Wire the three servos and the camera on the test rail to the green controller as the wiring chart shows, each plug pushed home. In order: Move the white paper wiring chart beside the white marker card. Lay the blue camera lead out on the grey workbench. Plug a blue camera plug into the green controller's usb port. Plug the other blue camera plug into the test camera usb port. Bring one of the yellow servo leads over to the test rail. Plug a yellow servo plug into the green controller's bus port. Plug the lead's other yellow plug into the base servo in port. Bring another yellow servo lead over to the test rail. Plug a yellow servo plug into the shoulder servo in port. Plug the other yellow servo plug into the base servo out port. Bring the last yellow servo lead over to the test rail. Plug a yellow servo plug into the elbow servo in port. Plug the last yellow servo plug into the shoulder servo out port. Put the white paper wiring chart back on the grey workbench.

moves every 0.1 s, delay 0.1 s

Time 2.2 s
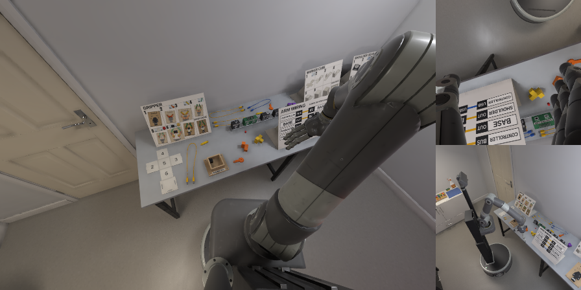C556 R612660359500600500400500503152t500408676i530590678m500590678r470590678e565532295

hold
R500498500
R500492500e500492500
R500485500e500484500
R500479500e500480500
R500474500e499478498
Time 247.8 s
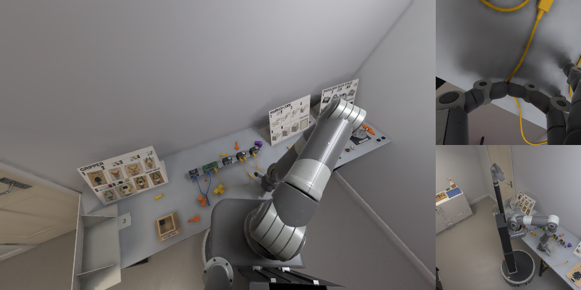C556 R577755329500600500560500580000t500488658i530595676m500507660r470595676e596589333

Rt500497498i500520489m500503498r500517491
Rt500491500i500523486m500512500r500526484
Rt500490500i500519488m500514500r500521486
Rt500492501i500514489r500515489
Rt500496500m500505500
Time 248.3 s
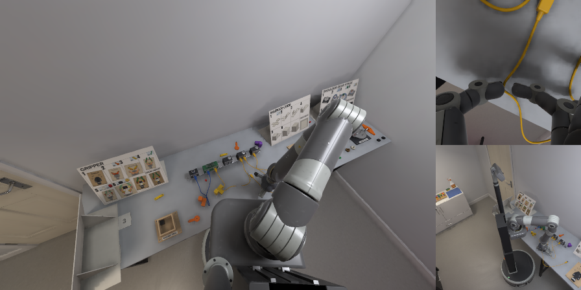C556 R577755329500600500560500580018t500479658i530621660m500520660r470623659e596589333

Rm500501500
Rr500501499
Rr500502498
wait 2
R500495500
R500490500500499500500r500503497
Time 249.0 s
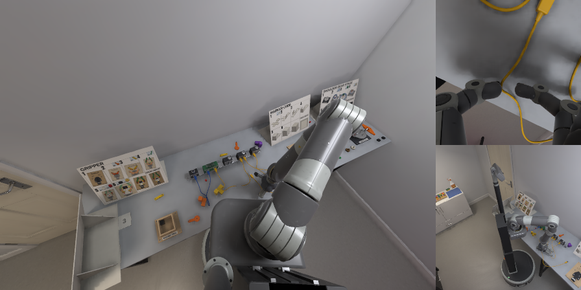C556 R577754329500600500560500580019t500478658i530624657m500520660r470623659e596588332

R500483499500495500500
R499478499500489500500
R499475503500482500500
R499476506500476500500
R498481510500469500500
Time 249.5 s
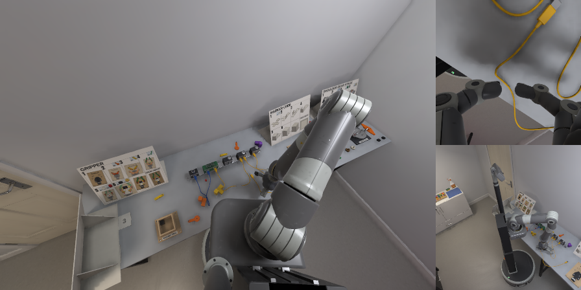C556 R577743330500600501536499593019t500478658i530624657m500520660r470622659e588575332

R496487514499463500500
R496493518499461499500
R495497522500461499500
R494499524500460500500
R495499524500460500500
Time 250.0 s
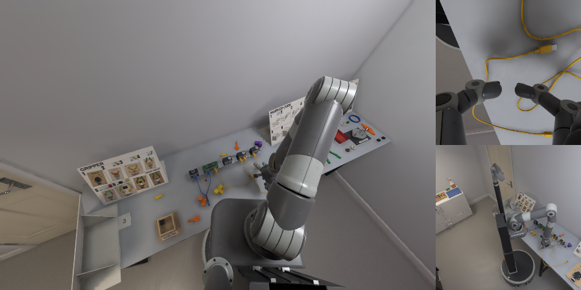C556 R575739339500600501470500595019t500478658i530624657m500520660r470622659e574571336

R495499524500461500500
R494499524500461500500
R494499524500460499500
R495499524500460499500
R495499524500462500500
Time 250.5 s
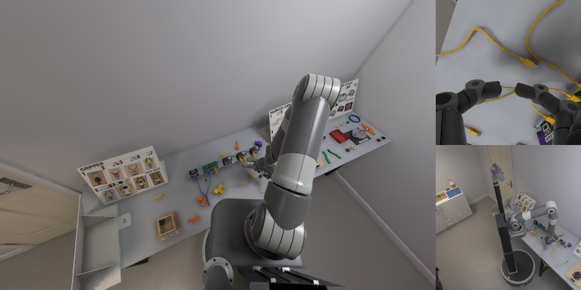C556 R572738352500600500412500547019t500478658i530624657m500520660r470622659e567571339

R495499522500465500500
R496499518500470500500
R496499515500477500500
R498500510500485500500
R499500506500491500500
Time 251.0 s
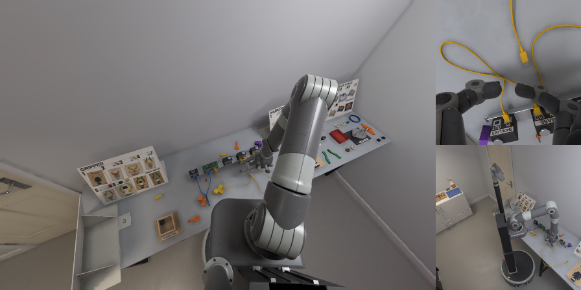C556 R569738363500600500400500491019t500478658i530624657m500520660r470622659e569573340

R499500502500496500500
hold
R500500500
hold
hold
hold
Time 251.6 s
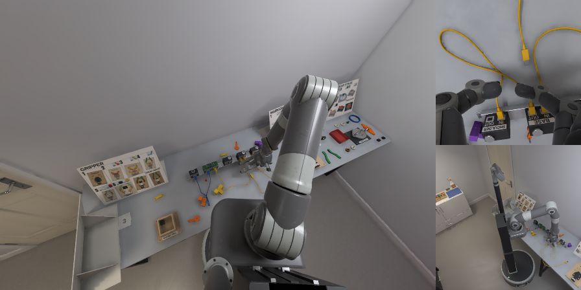C556 R569738363500600500401500486019t500478658i530624657m500520660r470622659e569573340

R498503496500497500500t500501500m500499500r500502498
R496508492500494500500t500504499i500496503m500494498r500500499
R494516485501491500500t500501500i500500501m500498500r500502498
R492522479501488500500t500505498i500496504m500493497r500501499
R491525477500486500500t500501500i500502499m500499500r500505496
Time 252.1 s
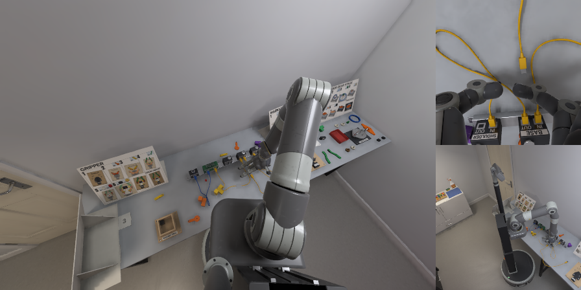C556 R566746356500600501405500470011t500481657i530623659m500515658r470620662e565577343

R491526479500487500500t500504499i500496503m500494498r500502498
R493524485500491500500t500499501i500502498m500503502r500505496
R496521492500495500500i500502498r500505496
R499519497r500505496
R500517499500499500500e501517505
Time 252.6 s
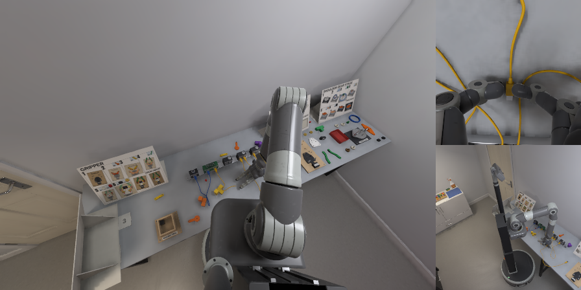C556 R564758350500600500409500458013t500481658i530624657m500516659r470624657e558589350

R500513500
R501509500m500502503
Rm500504506r500502498
R502506501r500502498
Rm500506508
Rm500507509
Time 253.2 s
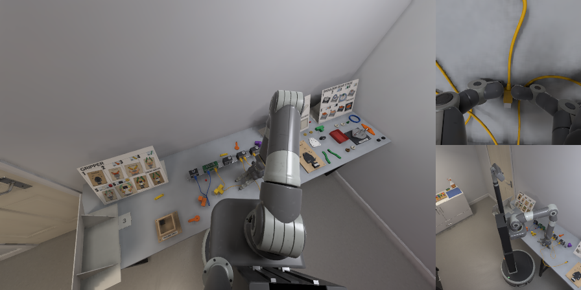C556 R564760351499600501409500458010t500480658i530624657m500514654r470623659e559592351

Rt500505500m500504508r500502498
Rm500502507
Rt500505500m500501506
Rt500504500
Rt500499500
hold
Rt500501499m500504505
Rt500503498i500496503m500502504r500500499
Ri500493506r500498501
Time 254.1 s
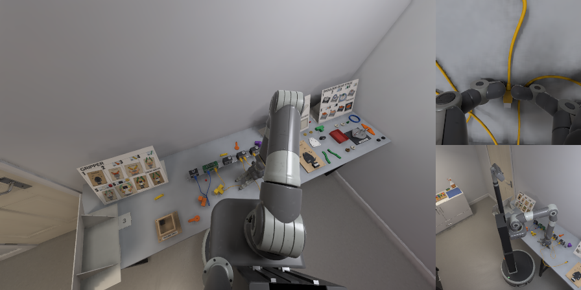C556 R564760351499600501409500458007t500485657i530622659m500514653r470620661e559592351

Ri500493506r500498502
Ri500494505
Ri500494504r500502499
Ri500496503
Ri500507495r500503498
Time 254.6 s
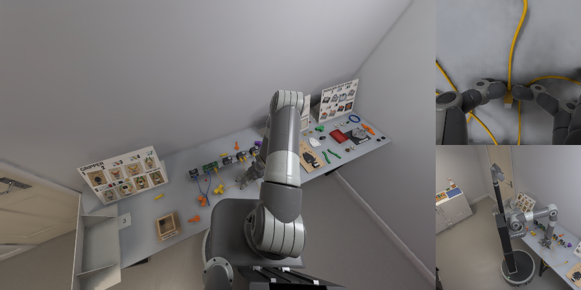C556 R564760351499600501409500458007t500485657i530615665m500515653r470618663e559592351

Ri500507495m500501503
Ri500507495r500503497
Ri500504496r500503498
Rm500500504r500503498
Rt500502500r500503498
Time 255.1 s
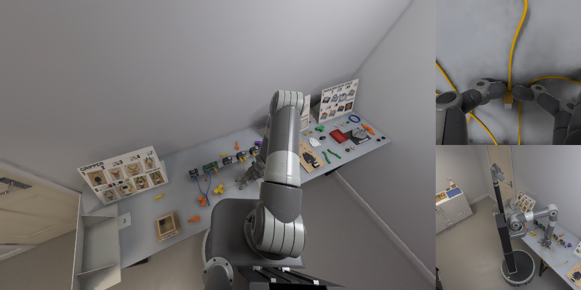C556 R564760351499600501409500458007t500485657i530621661m500515653r470621660e559592351

Ri500503498r500502498
hold
hold
hold
R501503500
R501500500
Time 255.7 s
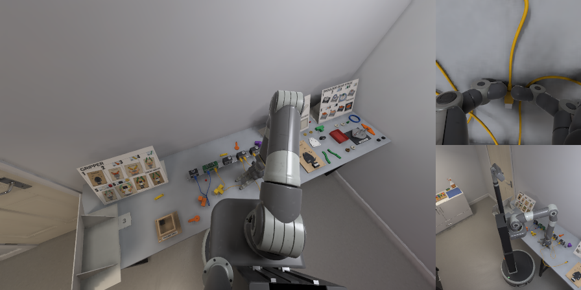C556 R564760351499600501409500458004t500486657i530623659m500513652r470623658e559592351

R501494500
R499487500i500503497r500503497
R495480500
R491476501
R488481501500500501500
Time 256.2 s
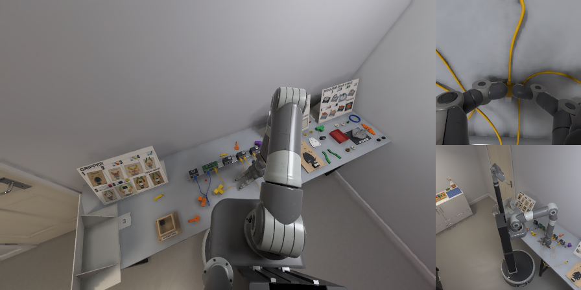C556 R562752351500600501409500458005t500487657i530626656m500515657r470625656e558584348

hold
R499499500
R500500500t500494501i500499501m500503503r500499501
R501497503t500492501m500505503
R502493506500501499500t500492501m500504503
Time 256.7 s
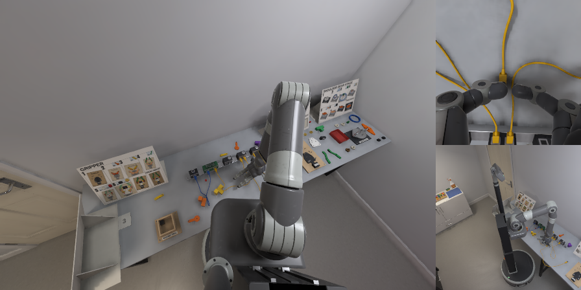C556 R560749351499600500409499458008t500485657i530626656m500516658r470626656e558581347

R503491508500502499500
R503491508499503499500
R502494505
hold
hold
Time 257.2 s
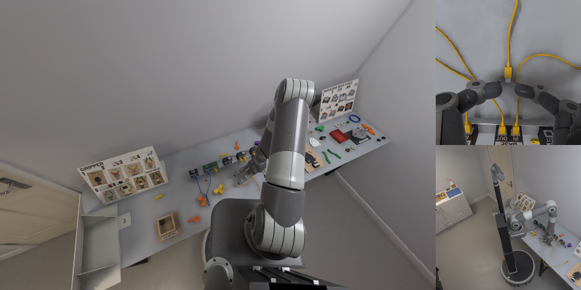C556 R561745354500600500408500461017t500479658i530625656m500519660r470625656e558578345

R502504498500497500500
R503508495500494500500
R505514491500491500500
R505519490500489500500
R504521492501492500500
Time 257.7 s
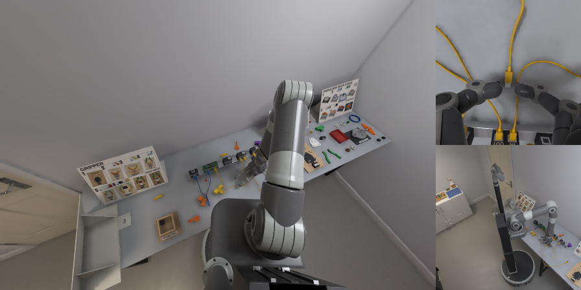C556 R563751351500600500414500449018t500478658i530625656m500519660r470625656e558583348

R502520496501495500500
R500518499
R500515499
R501511500
R500507500
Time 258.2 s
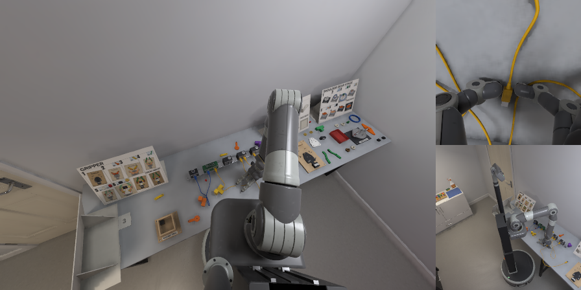C556 R564760350500600500416500446018t500478658i530625656m500519660r470625656e557593351

hold
hold
R500502500
R500502499
Rm500501501
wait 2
Rt500505501m500496501
hold
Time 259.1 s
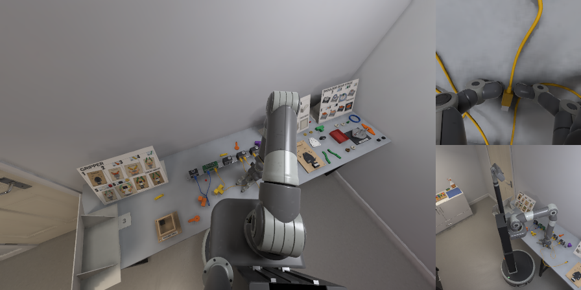C556 R564761350500600501416500446015t500480658i530625656m500518660r470625656e556593351

hold
Rt500504500m500495500
Rt500503500m500495500
Rt500503500
Rt500503500m500499500
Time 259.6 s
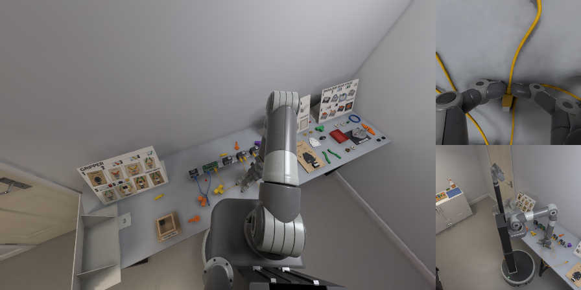C556 R564761350500600501416500446005t500485658i530625656m500513660r470625656e556593351

Rt500504500m500501500
hold
Rt500499500
Rt500501499i500497502m500495499r500497502
Rt500503497i500493506m500491496r500493506
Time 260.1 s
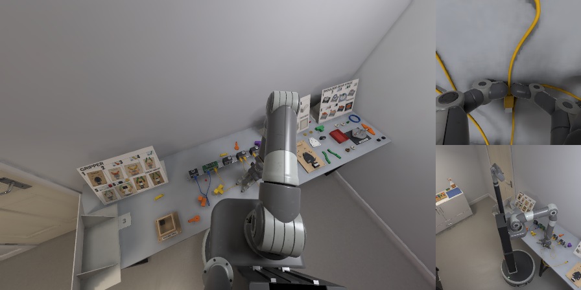C556 R564761350500600501416501446003t500487657i530624657m500513659r470624657e556593351

Rt500505497i500493506m500489495r500493506
R500501500i500492506m500490495r500492506
Rt500505497i500492506r500492506
Ri500492506r500492506
Ri500492506m500491496r500492506
